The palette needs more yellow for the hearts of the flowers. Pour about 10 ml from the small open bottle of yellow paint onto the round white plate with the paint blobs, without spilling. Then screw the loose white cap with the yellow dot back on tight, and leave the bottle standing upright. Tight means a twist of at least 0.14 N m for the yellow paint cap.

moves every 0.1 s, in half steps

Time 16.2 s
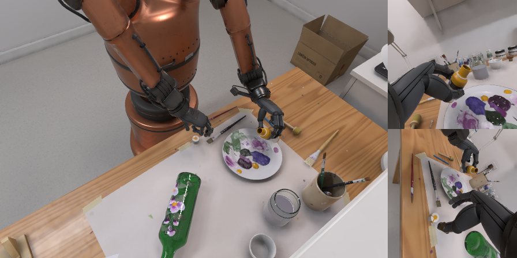C555 R502667366500600500597500474049t513508604i520570606m505570605r491534555e447551370 L558661358492567426435552555028t513481604i520441605m506440605r492464547e518576415

hold
R499508502t500505500i500499500m500498500 L502500501502500494500
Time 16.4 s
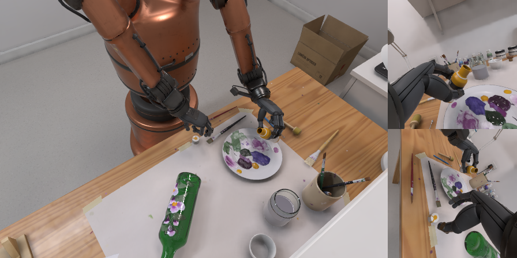C555 R502667366500600500597500474049t513508604i520570606m505570605r491534555e447551370 L558661358492567426435552555028t513481604i520441605m506440605r492464547e518576415

R499518502t501516498i500493499m500493499r500500498 L502502501503500487500
R499530502t500508500i500497500m500497500r501500500 L502506501505500478500
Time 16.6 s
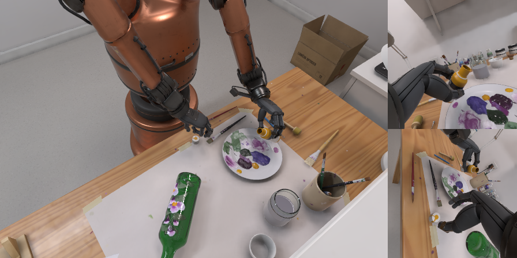C555 R502669366500600500597500474042t513513604i520568605m505568605r491534555e447553369 L558662358495568427438555556028t513481604i520441605m506440605r492464547e517577415

R499540502t500498500i500499500 L504508501508500471500
R497546500i500502500m500502501r500500501 L504508501509500466500
